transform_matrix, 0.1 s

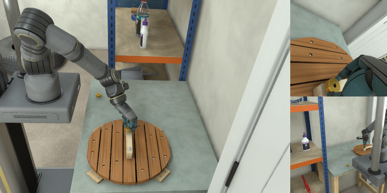R 410 -145 80, 0 0 -100, 66 -75 0, 12, tips 11 22 104, 13 55 104, 6 38 53. Base. Camera 379 -878 759, 9 81 -58, 100 -6 7
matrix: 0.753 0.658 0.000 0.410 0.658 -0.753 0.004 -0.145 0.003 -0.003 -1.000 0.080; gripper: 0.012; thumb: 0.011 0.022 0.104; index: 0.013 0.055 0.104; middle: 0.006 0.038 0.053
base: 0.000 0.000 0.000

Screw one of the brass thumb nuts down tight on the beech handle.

matrix: 0.996 0.090 -0.005 0.412 0.090 -0.996 0.001 -0.141 -0.005 -0.001 -1.000 0.080; gripper: 0.000; thumb: 0.019 0.039 0.099; index: 0.015 0.044 0.101
